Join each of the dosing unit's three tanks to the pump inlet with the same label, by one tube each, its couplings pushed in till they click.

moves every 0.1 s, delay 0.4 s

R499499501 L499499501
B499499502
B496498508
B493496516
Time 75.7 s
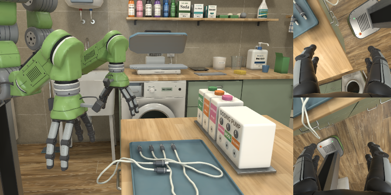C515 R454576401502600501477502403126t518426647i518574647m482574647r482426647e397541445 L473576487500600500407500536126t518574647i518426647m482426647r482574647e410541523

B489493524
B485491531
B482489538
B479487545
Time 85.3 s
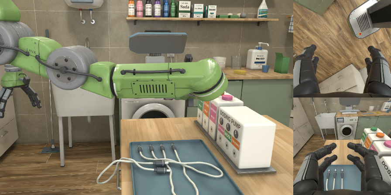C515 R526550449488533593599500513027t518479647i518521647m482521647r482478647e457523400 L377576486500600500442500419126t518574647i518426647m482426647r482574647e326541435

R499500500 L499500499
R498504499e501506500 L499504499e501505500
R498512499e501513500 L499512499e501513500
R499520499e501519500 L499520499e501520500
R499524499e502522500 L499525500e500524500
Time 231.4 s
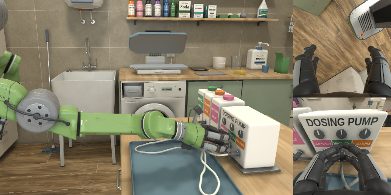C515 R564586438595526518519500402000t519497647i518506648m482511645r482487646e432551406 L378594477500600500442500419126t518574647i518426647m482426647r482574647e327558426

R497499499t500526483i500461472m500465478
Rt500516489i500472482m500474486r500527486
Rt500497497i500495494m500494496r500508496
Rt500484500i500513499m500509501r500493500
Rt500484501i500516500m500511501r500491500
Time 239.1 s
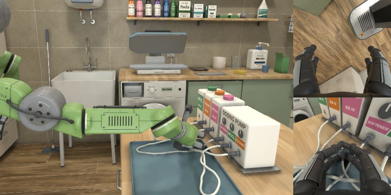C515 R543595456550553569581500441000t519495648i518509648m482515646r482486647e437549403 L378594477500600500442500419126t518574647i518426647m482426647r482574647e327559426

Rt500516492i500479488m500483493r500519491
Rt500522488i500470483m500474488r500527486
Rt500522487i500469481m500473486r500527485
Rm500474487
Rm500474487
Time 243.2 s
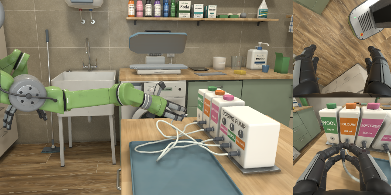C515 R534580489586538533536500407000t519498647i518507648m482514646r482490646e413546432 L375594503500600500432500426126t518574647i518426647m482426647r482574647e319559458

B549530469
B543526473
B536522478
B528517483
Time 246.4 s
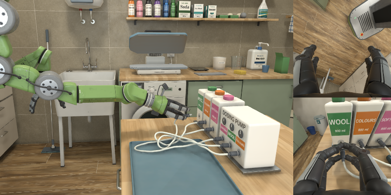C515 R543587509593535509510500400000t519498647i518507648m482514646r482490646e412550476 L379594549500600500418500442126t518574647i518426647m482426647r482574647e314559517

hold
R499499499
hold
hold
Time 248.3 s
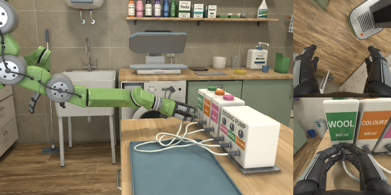C515 R551588511595529509510500400000t519498647i518507648m482514646r482490645e420553479 L379594549500600500418500442126t518574647i518426647m482426647r482574647e314559517

R502495500500500498500
R508494501501500497500m500464479
R513494502501500496500
R511493502
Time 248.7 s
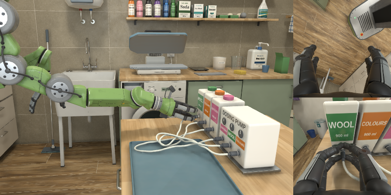C515 R551588511595529509510500400000t519498647i518507648m482514646r482490645e420553479 L379594549500600500418500442126t518574647i518426647m482426647r482574647e314559517

hold
R503496500
R498497500
Rr500534479
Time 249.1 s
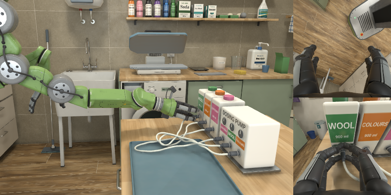C515 R553588511596527509510499400000t519498647i518507648m482515645r482491645e422554480 L379594549500600500418500442126t518574647i518426647m482426647r482574647e314559517

R498497500m500464479
hold
hold
R497498500
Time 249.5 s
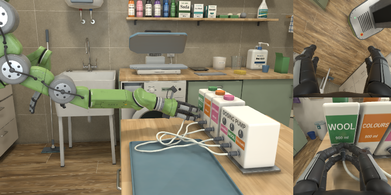C515 R554588511596526509510500400000t519498647i518507648m482515646r482491645e422554480 L379594549500600500418500442126t518574647i518426647m482426647r482574647e315559517

R496498499m500465479r500533479
Rt500516489i500472482m500473487r500524487
Rt500496497i500495494m500491496r500505497
Rt500482500i500512499m500505500r500490501
Rt500483500i500515500m500507500r500488501
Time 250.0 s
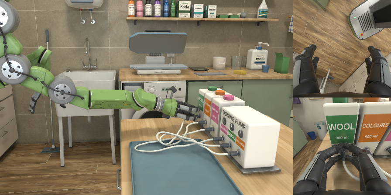C515 R554588511596526509510500400000t519498647i518507648m482515646r482491645e422555480 L379594549500600500418500442126t518574647i518426647m482426647r482574647e314559517

Rt500487501i500514502m500507501r500487501
Rr500494501
Rm500501500r500499500
R499499499r500501500
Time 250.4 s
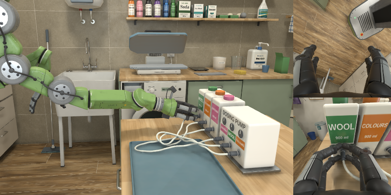C515 R553587511596525510510500400001t519491645i518508645m482516646r482488645e421555479 L379594549500600500418500442126t518574647i518426647m482426647r482574647e314559516

R495495499m500499500
R489489498t500497500i500504500m500503500r500497500
R480480498500499502500t500491500i500509500m500509500r500491500
R473472497499498506500t500486500i500514500m500514500r500486500
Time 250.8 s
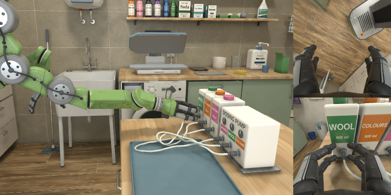C515 R553587511596526510510500400027t519478646i518521646m482522647r482477647e421555479 L379594549500600500418500442126t518574647i518426647m482426647r482574647e314559517

R467467496498496510500t500484500i500517500m500517500r500483500
R464466497497494514500t500488500i500514500m500513500r500487500
R463466498497493517500i500508500m500508500e479475491
R464467499497492517500e484487493
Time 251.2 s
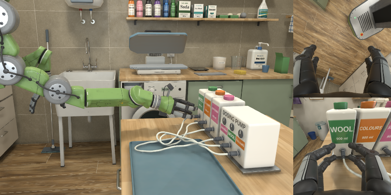C515 R549583511596527510510500401035t519474646i518525647m482525647r482475647e417553478 L379594549500600500418500442126t518574647i518426647m482426647r482574647e314559517

R466470499497493516500e490493495
R470473499498494514500e496494497
R478480499498496511500e500495499
R486488499499497507500e502497500
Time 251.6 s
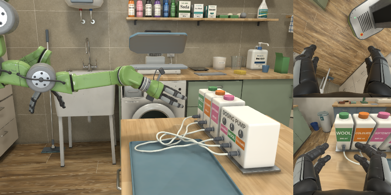C515 R534570509588545515518499402068t519458646i518542647m482541647r482458647e406542474 L379594549500600500418500442126t518574647i518426647m482426647r482574647e314558517

R493493499
R497497498500500502500
hold
hold
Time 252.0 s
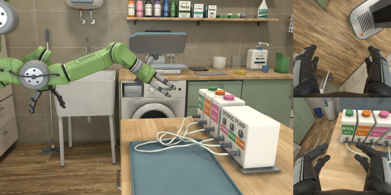C515 R521560509576561521527499404069t519457646i518542647m482542647r482457647e402539472 L379594549500600500418500442126t518574647i518426647m482426647r482574647e315559517

hold
hold
hold
hold
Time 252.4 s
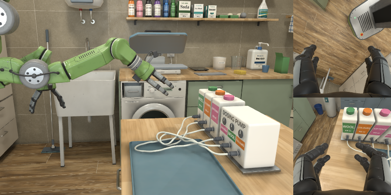C515 R520559509574564521528500404069t519457646i518542647m482542647r482457647e403539472 L379594549500600500418500442126t518574647i518426647m482426647r482574647e314559517

hold
hold
hold
hold
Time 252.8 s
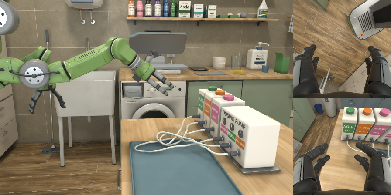C515 R520559509574564521528500404069t519457646i518542647m482542647r482457647e403539472 L379594549500600500418500442126t518574647i518426647m482426647r482574647e314559517

hold
hold
hold
hold
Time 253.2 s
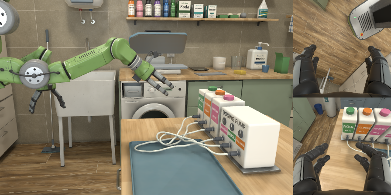C515 R520559509574564521528500404069t519457646i518542647m482542647r482457647e403539472 L379594549500600500418500442126t518574647i518426647m482426647r482574647e314559517

done
